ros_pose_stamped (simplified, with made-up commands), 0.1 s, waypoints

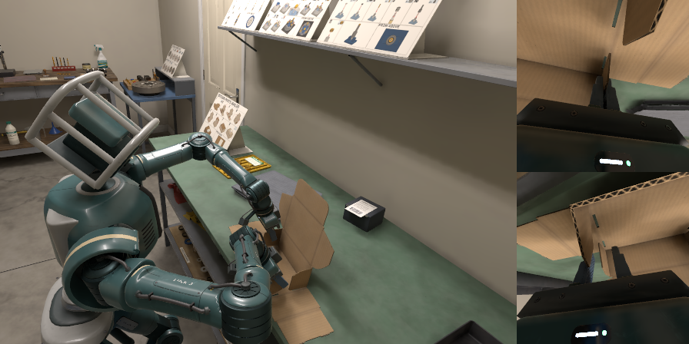R 479 -162 65, 57 1 -82, -1 100 0, 32. L 542 46 50, 31 0 -95, -1 100 -1, 2. Base. Camera 137 -808 781, 33 83 -45, 94 -35 4
right_pose: {position: {x: 0.4787, y: -0.1620, z: 0.0648}, orientation: {x: -0.006, y: 0.955, z: 0.002, w: 0.297}}
right_gripper: {position: 0.0324}
left_pose: {position: {x: 0.5418, y: 0.0459, z: 0.0496}, orientation: {x: -0.005, y: 0.987, z: -0.002, w: 0.159}}
left_gripper: {position: 0.0023}
base: {forward: 0.0000, left: 0.0000, turn_left: 0.000}

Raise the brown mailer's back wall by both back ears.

right_pose: {position: {x: 0.4580, y: -0.1623, z: 0.0597}, orientation: {x: -0.006, y: 0.954, z: 0.001, w: 0.298}}
right_gripper: {position: 0.0284}
left_pose: {position: {x: 0.5365, y: 0.0459, z: 0.0452}, orientation: {x: -0.005, y: 0.977, z: -0.001, w: 0.212}}
left_gripper: {position: 0.0002}
base: {forward: 0.0002, left: -0.0005, turn_left: 0.000}
